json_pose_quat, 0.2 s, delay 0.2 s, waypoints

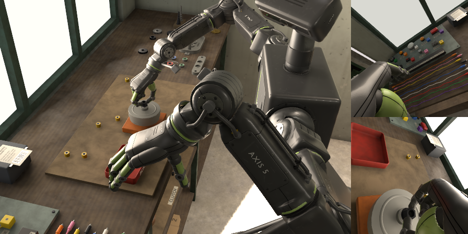R 485 -279 109, 0 -1 -100, 76 65 -1, 6, tips 18 32 106, 18 62 108, 6 45 63, -10 42 56, -22 41 52. L 326 441 456, 0 0 -100, -100 0 0, 96, tips 15 12 123, 21 -106 124, 4 -106 125, -13 -107 122, -28 -104 102. Base. Camera 227 951 976, 9 -80 -59, -99 -12 1
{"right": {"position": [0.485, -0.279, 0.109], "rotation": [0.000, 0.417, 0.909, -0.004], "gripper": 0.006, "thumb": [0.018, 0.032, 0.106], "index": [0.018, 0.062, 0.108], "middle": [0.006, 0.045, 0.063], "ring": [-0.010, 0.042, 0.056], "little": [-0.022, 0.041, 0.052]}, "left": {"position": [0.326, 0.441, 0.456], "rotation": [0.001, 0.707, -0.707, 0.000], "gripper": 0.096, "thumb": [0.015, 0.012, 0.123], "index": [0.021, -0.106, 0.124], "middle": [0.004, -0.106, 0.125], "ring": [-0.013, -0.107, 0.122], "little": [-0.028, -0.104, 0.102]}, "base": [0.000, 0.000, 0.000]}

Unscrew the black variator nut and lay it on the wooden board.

{"right": {"position": [0.486, -0.278, 0.109], "rotation": [-0.003, 0.162, 0.987, -0.003], "gripper": 0.000, "thumb": [0.019, 0.040, 0.102], "index": [0.020, 0.052, 0.102], "middle": [0.006, 0.044, 0.063], "little": [-0.021, 0.040, 0.052]}, "left": {"position": [0.327, 0.440, 0.457], "rotation": [0.000, 0.707, -0.707, 0.000]}, "base": [0.000, 0.000, 0.001]}
